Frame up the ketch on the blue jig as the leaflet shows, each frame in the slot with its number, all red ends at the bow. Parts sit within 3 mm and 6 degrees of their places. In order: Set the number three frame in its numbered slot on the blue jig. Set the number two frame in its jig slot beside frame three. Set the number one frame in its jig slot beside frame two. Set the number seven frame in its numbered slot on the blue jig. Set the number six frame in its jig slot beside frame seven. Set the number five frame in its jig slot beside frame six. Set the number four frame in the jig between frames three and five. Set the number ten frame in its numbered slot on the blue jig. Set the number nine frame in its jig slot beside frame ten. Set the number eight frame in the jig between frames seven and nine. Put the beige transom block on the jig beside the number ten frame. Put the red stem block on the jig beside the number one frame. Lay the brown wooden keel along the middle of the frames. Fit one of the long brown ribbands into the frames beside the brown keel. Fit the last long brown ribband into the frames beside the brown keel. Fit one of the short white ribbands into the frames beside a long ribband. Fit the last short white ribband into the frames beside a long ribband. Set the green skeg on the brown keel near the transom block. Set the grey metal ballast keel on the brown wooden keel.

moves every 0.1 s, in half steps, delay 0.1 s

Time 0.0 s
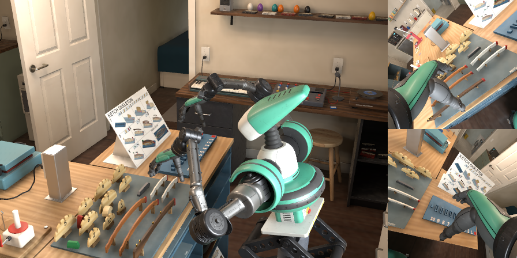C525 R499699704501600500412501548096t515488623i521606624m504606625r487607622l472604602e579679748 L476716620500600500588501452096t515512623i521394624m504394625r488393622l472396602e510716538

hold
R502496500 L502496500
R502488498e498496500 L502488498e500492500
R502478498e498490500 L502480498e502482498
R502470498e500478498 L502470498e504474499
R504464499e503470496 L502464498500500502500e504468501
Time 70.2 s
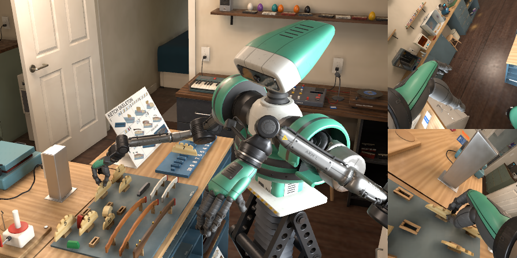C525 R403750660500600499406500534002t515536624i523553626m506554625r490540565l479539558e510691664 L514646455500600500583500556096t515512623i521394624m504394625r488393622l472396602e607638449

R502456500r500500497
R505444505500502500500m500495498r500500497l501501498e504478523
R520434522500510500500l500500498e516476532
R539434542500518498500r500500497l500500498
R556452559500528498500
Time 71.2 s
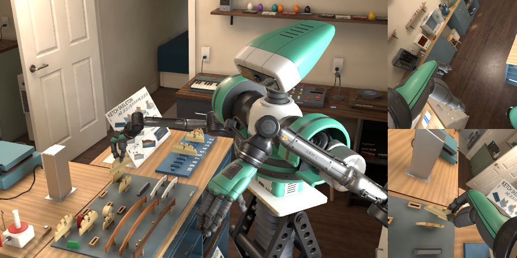C525 R424729682500600500424500565001t515537624i524553626m506554625r491541557l479541552e529689674 L514646455500600500583500556096t515512623i521394624m504394625r488393622l472396602e607638449

R575494579500538498500e551506499
R575494579500538500500t502511496r500501499e547504499
R575494579500538500500e543504496
R575494577500538498500e538506495
R575492577500538498500e534504494
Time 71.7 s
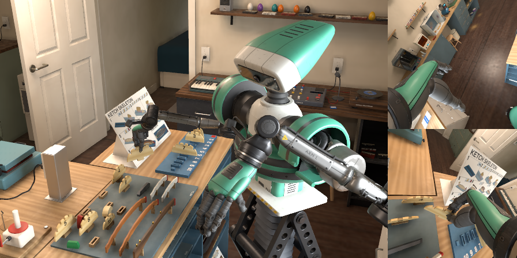C525 R444727703499600499451500587001t515537624i523553626m506554625r490542556l478541551e542690673 L514646455500600500583500556096t515512623i521394624m504394625r488393622l472396602e607638449

R575494577502538498500e529502495
R573492579502538498500e525500497
R575494577500538498500e521500498
R573492577500536500500e516498499
R573492577500536500500e514496501
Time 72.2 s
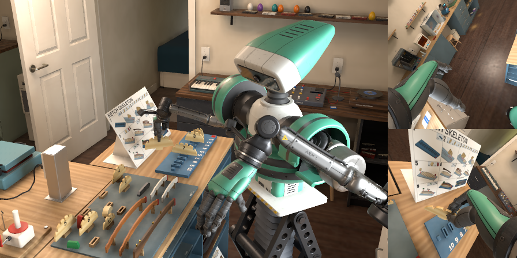C525 R464725724500600500484500599001t515537624i523553626m506554625r490542556l478541551e549690672 L514646455500600500583500556096t515512623i521394624m504394625r488393622l472396602e607638449

R573492577502538498500e507494503
R573494577502538498500e503494505
R571496576500536500500e501492506
R569504574500536500500e499492508
R562530562502532498500e495496505
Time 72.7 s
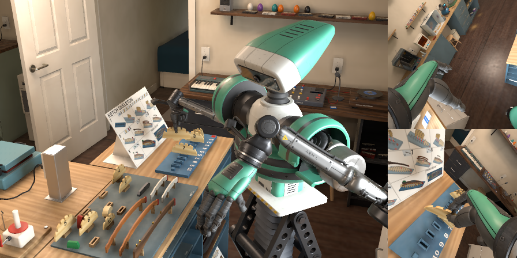C525 R483724745499600500519500598001t515537624i523553626m506554625r490542556l478541551e550689674 L514646455500600500583500556096t515512623i521394624m504394625r488393622l472396602e607638449

R548558550502524498500
R525574527500514500500
R508576510
R502558500
R500534498
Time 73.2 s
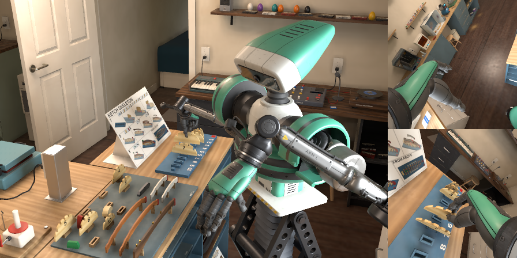C525 R492740754500600500534500594001t515537624i523553626m506554625r490542556l478542551e547691672 L514646455500600500583500556096t515512623i521394624m504394625r488393622l472396602e607638449

R498514498
R498506500
hold
hold
hold
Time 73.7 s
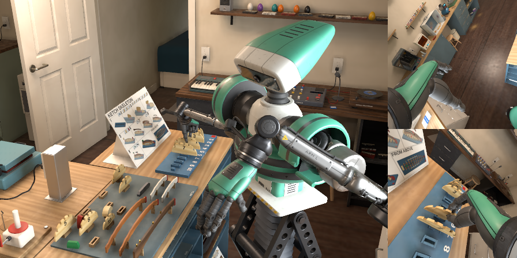C525 R492743754500600500534500594001t515537624i523553626m506554625r490542556l478542551e547691671 L514646455500600500583500556096t515512623i521394624m504394625r488393622l472396602e607638449

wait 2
R500500500502504498500
R500502502502508498500
R500502502502510498500
R502502502502510498500
R502504502502508498500
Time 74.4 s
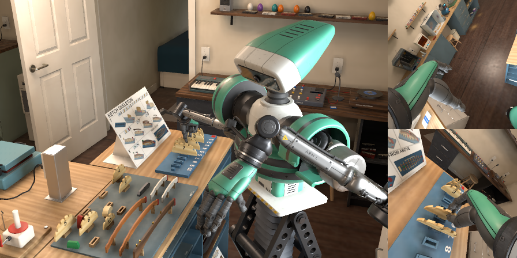C525 R492743754501600502539498592001t515537624i523553626m506554625r490542556l478541551e545692672 L514646455500600500583500556096t515512623i521394624m504394625r488393622l472396602e607638449

R500508500
R498510498
R500510500
R500512500
R500512500
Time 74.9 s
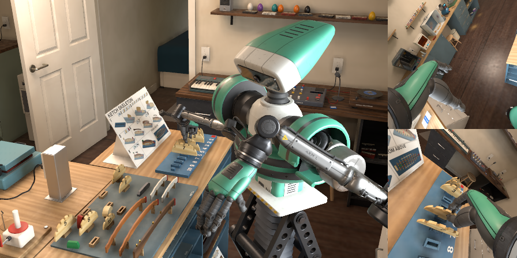C525 R492746755501600503541497591001t515537624i523553626m506554625r490542556l478542551e544692671 L514646455500600500583500556096t515512623i521394624m504394625r488393622l472396602e607638449

R500510500
hold
R500502500t503510497i499493497m500495497r500501500
hold
hold
R500500500t501507498i499495498m499497498
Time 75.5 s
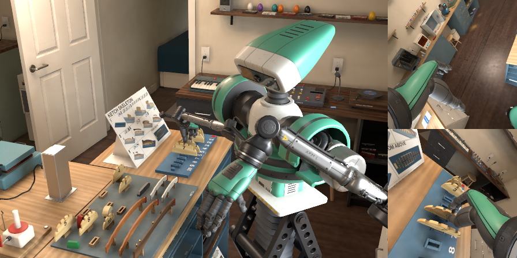C525 R492748755501600503541497591001t515537624i524552625m507554625r490543556l478542551e543692671 L514646455500600500583500556096t515512623i521394624m504394625r488393622l472396602e607638449

R500498500t500502500i499499500m500499500
Rt500499500i500501500m500501500
Rt500499500i500501500m500501500
R500498500t500498500i500502500m500502500
R500496500t500498500i500503500m500503500
R500494500t500494500i500509500m500507500r500499502l500499501
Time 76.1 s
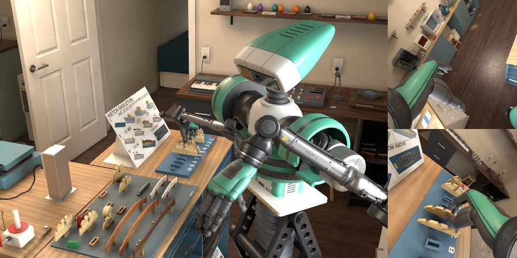C525 R492747754501600503541497591007t515534625i524555626m507557625r490543556l478542551e543692671 L514646455500600500583500556096t515512623i521394624m504394625r488393622l472396602e607638449

R500490500t500490500i500513500m500511500r500496504l501497503
R500478500t500493500r500499503l500498505
R495464495500498500500r500499506e511492506
R481456472500492500500m500502500r500500505l500500502e518496501
R463456448500484500500r500499504l501500502e518504493
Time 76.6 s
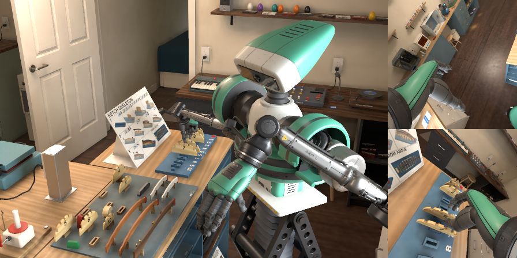C525 R490740752501600503539497592027t515525625i524568626m507568625r490540563l478539556e546691672 L514646455500600500583500556096t515512623i521394624m504394625r488393622l472396602e607638449

R449470427500478500500r500500502e515510486
R439486415500476500500r500500502l500500502e511514486
R435498411498474500500l500500502e505514485
R435502411498472500500e499514486
R435500411498472500500l500500501e496510489
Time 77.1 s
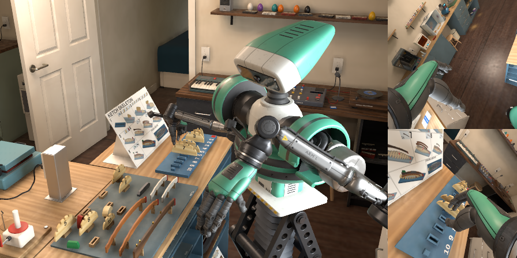C525 R475736730501600504517496599028t515525625i524568626m507568625r490540566l479539559e548695668 L514646455500600500583500556096t515512623i521394624m504394625r488393622l472396602e607638449

R436502409498474500500e491510492
R436502409498474500500e485508493
R436502409498472500500e481508494
R435500411498472500500e476506496
R435502411498472500500e472506495
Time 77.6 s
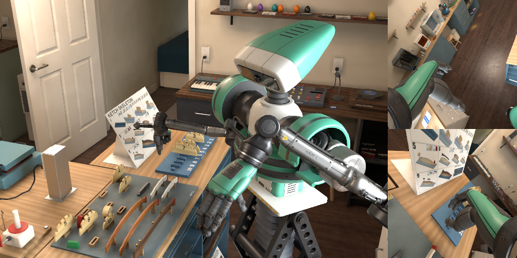C525 R458737705501600503492497600028t515525625i524568626m507568625r490540566l478539559e544697666 L514646455500600500583500556096t515512623i521394624m504394625r488393622l472396602e607638449

R435500411498474502500e468506496
R435500411498474502500
R435502411498472500500
R435500411498472500500
R435502411498474500500
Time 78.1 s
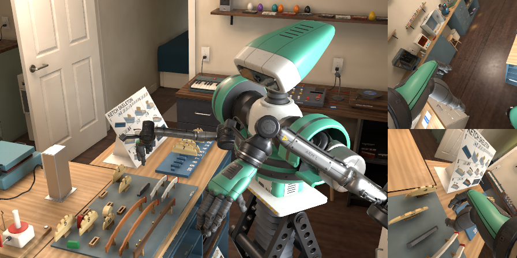C525 R440737681501600502467498594028t515525625i524568626m507568625r490540566l478539559e533699664 L514646455500600500583500556096t515512623i521394624m504394625r488393622l472396602e607639449

R435500411500474502500e451500491
R437500411500472502500
R437500411498472500500
R435502411498474500500
R435500411498474502500
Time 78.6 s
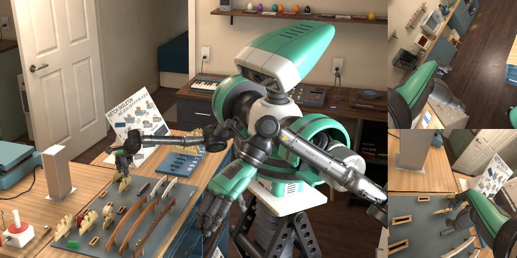C525 R424737659500600502446498584028t515525625i524568626m507568625r490540566l478539559e522699661 L514646455500600500583500556096t515512623i521394624m504394625r488393622l472396602e607639449

R436500409498472502500
R436500409498472500500
R437500411498474500500
R437502411498474502500
R438502409498472502500
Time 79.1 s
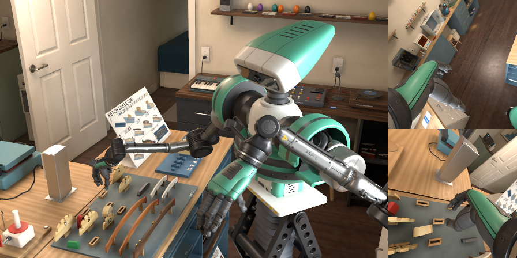C525 R405738632500600501426499567028t515525625i524568626m507568625r490540566l478539559e503699648 L514646455500600500583500556096t515512623i521394624m504394625r488393622l472396602e607639449

R438502409498472502500
R438502409498472502500
R436502409500474500500
R437502411500474500500
R441504414498474502500
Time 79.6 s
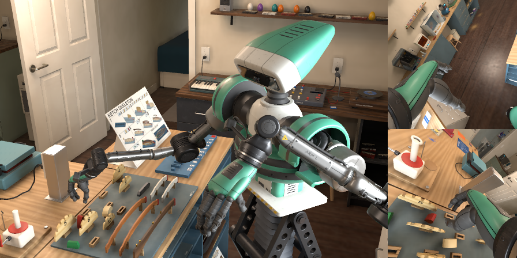C525 R388738608500600501411500546028t515525625i524568626m507568625r490540566l478539559e488693631 L514646455500600500583500556096t515512623i521394624m504394625r488393622l472396602e607639449

R451508426498478502500
R462510444498484502500
R478514467498490502500
R490516486
R499512496
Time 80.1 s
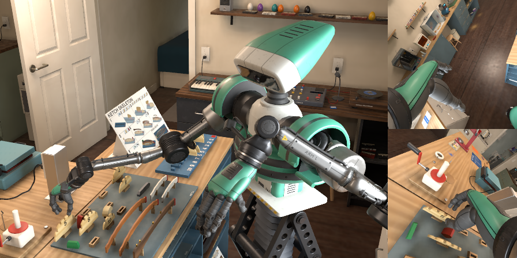C525 R379741595500600500406500534028t515525625i524568626m507568625r490540566l478539559e481687620 L514646455500600500583500556096t515512623i521394624m504394625r488393622l472396602e607639449

R500506500500500500500
hold
hold
hold
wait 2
R500510500t500506500i500494500m500496500
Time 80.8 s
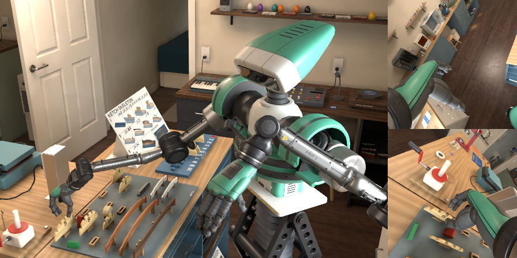C525 R379742595500600500406500534028t515525625i524568626m507568625r490540566l478539559e481687620 L514646455500600500583500556096t515512623i521394624m504394625r488393622l472396602e607639449

R500520500498498500500
R500526500t500506500i500494500m500496500
R500528500t500505500i500494500m500495500
R500524500t500505500i500494500
R500518500t500505500i500494500m500495500
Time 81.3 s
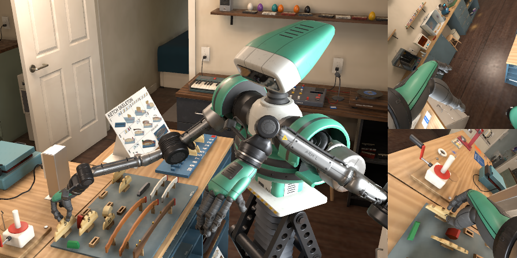C525 R379749595500600499406500533011t515534625i524558626m507561625r490540566l478539559e481687618 L514646455500600500583500556096t515512623i521394624m504394625r488393622l472396602e607639449

Rt500505500i500494500m500495501
Rt500505499i500494499m500495500
R500500500t500501500i500498499m500494500
Ri499499499m500494499
Rt501506498i499496499m499499499
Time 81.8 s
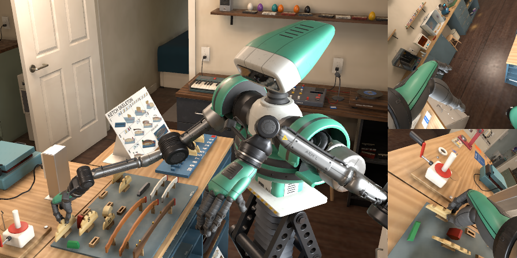C525 R379750595500600499406500533003t515536625i524554626m507554626r490540566l478539559e481687618 L514646455500600500583500556096t515512623i521394624m504394625r488393622l472396602e607639449

Rt501511496i499494498m499499498r500500498l501501499
Rt501515495i498492498m499497497r500500497l501501497
R502498500t501513496m500495498
R502486500i498492497m500495498r500500497l500500498
R500472502r500500497l500500498
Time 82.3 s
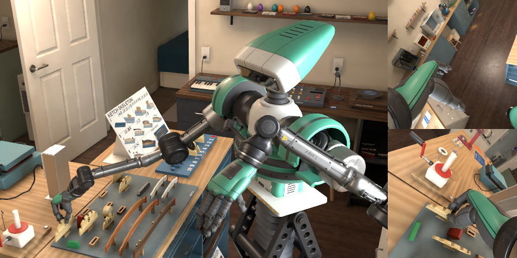C525 R379749595500600499406500533001t515538624i524554626m506555625r490540563l479540556e481688618 L514646455500600500583500556096t515512623i521394624m504394625r488393622l472396602e607639449

R500456502r500500497l500500498
R505442507500502500500e499498524
R519434528500508498500i498494498r500500497l500501498
R535436549500514498500
R549454572500518500500
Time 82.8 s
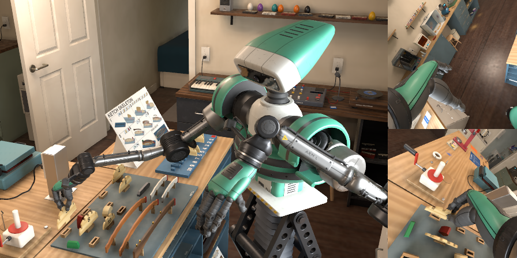C525 R383734600500600499408500538001t514538624i524553626m506555625r490540558l479541553e484689627 L514646455500600500583500556096t515512623i521394624m504394625r488393622l472396602e607638449

R557474586500522500500r499501498l500501498
R560488591500524498500
R562494591500526498500
R562496591500526498500r500502499
R562494591500524498500
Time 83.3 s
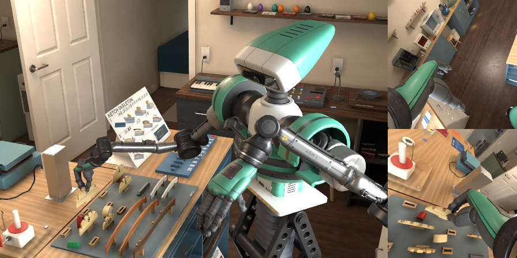C525 R399730624500600499418500557001t514538624i524553626m506555625r490541556l478542551e497696645 L514646455500600500583500556096t515512623i521394624m504394625r488393622l472396602e607638449

R562494591500524498500e552504561
R562496593500524500500
R562496593500526500500
R564494593500526498500
R562494591502524498500
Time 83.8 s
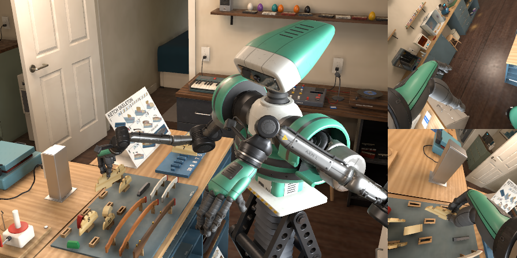C525 R416728648499600499433500574001t514538624i524553626m506555625r490543556l478542551e512697659 L514646455500600500583500556096t515512623i521394624m504394625r488393622l472396602e607638449

R562496591502524498500
R562496591500526498500
R562494591500526498500e554496524
R562494591500524498500e555496523
R562496591502524498500e554498516
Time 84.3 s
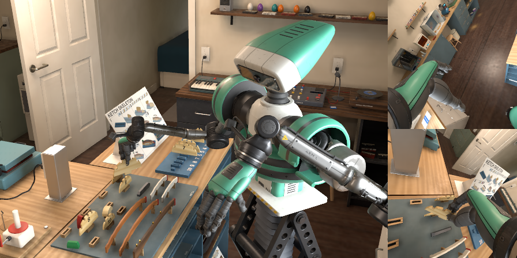C525 R431727670500600499449500586001t514538624i524553626m506555625r490543556l478542551e524697665 L514646455500600500583500556096t515512623i521394624m504394625r488393622l472396602e607638449

R562496591502524498500e551500510
R562494591500526500500e548498507
R563494589500526500500
R563494589502524498500
R563494589502524498500
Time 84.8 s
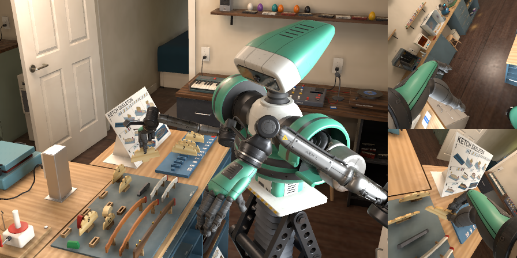C525 R449725697500600500472500596001t514538624i524553626m506555625r490543556l478542551e540696667 L514646455500600500583500556096t515512623i521394624m504394625r488393622l472396602e607638449

R561496589500524498500
R561496589500524500500e527492507
R563494589502524500500e525490509
R563494589502524498500e519490508
R561494587500524498500e513490508
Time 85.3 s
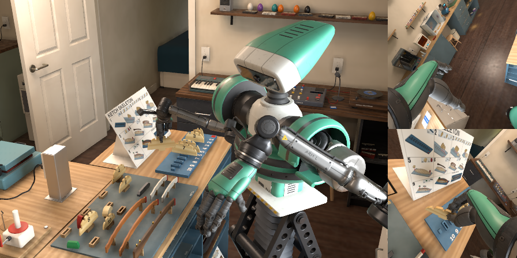C525 R466724721500600500494500600001t514538624i524553626m506555625r490543556l478542551e547695668 L514646455500600500583500556096t515512623i521394624m504394625r488393622l472396602e607638449

R561494587500524500500e508488510
R561494589502524500500e506488511
R561492589502524498500e501486514
R563494589502524498500e497484516
R561498589502524500500e493482517
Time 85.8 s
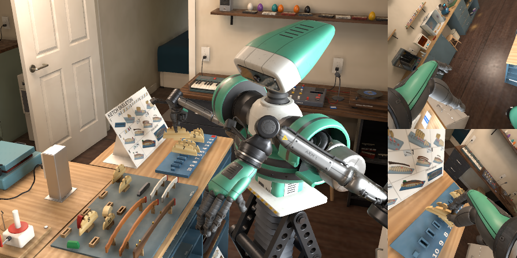C525 R483722745500600500517500599001t514538624i524553626m506555625r490543556l478542551e547691672 L514646455500600500583500556096t515512623i521394624m504394625r488393622l472396602e607638449

R559506586502524500500e490480519
R553534575500522498500
R541560561502516498500
R524574535502510500500
R508576512
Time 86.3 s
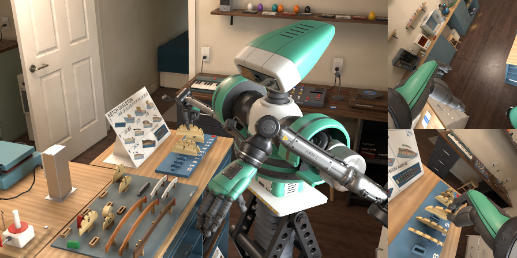C525 R495733763500600500533500594001t514538624i524553626m506555625r490543556l478542551e544688675 L514646455500600500583500556096t515512623i521394624m504394625r488393622l472396602e607638449

R500558500
R500534498
R498516498
R498506500
R500502500
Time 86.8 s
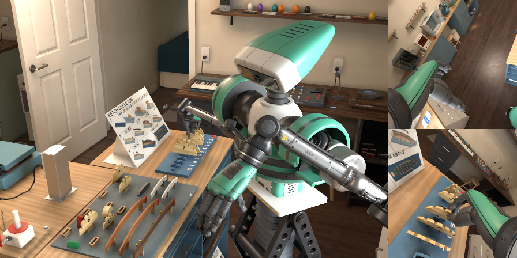C525 R495742763500600500534500594001t514538624i524553626m506555625r490543556l478542551e542690673 L514646455500600500583500556096t515512623i521394624m504394625r488393622l472396602e607638449

hold
hold
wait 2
R500500500502504500500
R502504502504510503500
R502506500506512503500
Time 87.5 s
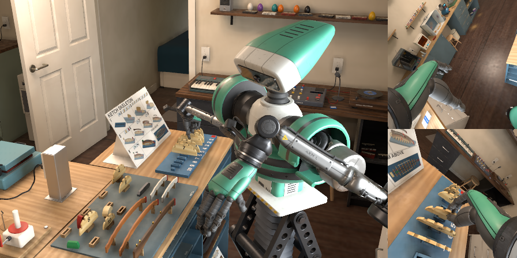C525 R495743763499600502537499593001t514538624i524553626m506555625r490543556l478542551e542690673 L514646455500600500583500556096t515512623i521394624m504394625r488393622l472396602e607638449

R500506500504512503500
R500506500504508501500
R500508500502504500500
R500510500
R500510500
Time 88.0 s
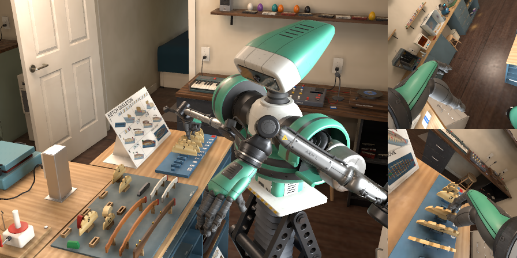C525 R496745763498600504543497590001t514538624i524553626m506555625r490543556l478542551e540691672 L514646455500600500583500556096t515512623i521394624m504394625r488393622l472396602e607638449

R500512500
R500512500
R500510500
hold
R500504500
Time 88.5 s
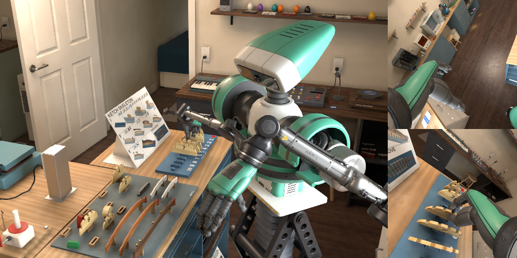C525 R495747763498600504542497590001t514538624i524553626m506555625r490543556l478542551e540691672 L514646455500600500583500556096t515512623i521394624m504394625r488393622l472396602e607638449

hold
hold
Rt502508497i499496498m500496498
R500502500t500502500i500499500m500499500
Rt500499500i500501500m500501500
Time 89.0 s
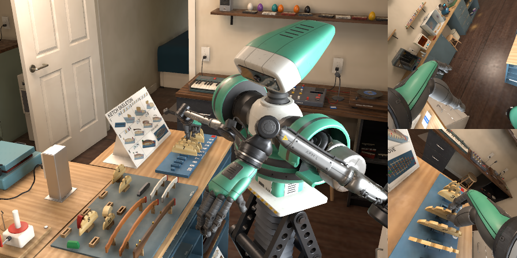C525 R495747764498600504543497590002t514537625i524554626m507555625r490543556l478542551e540691672 L514646455500600500583500556096t515512623i521394624m504394625r488393622l472396602e607638449

Rt500499500i500502500m500502500
R500500500t500498500i500502500m500502500
R500498500t500498500i500503500m500503500
R500494500t501494500i500509500m500506500r500499502l500499501
R500490498t501489500i499513500m500511500r500497503l500499503
